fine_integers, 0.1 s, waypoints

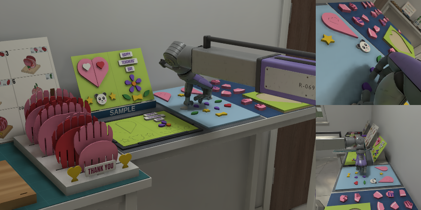R 739 -217 6, 0 0 -100, -24 -97 0, 9, tips 18 28 104, 17 68 105, 6 36 86, -8 32 78, -18 33 70. Base. Camera -221 1232 601, 58 -75 -33, -78 -62 2
73894,-21678,558,-31169,3841,-73,918,1788,2778,10392,1748,6791,10513,612,3600,8625,-847,3163,7800,-1836,3254,7003,0,0,0

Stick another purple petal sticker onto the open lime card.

73894,-21678,-42,-31176,3817,-66,397,1788,3278,10392,1848,6291,10413,603,3623,8656,-847,3154,7771,-1818,3233,6976,13,18,1
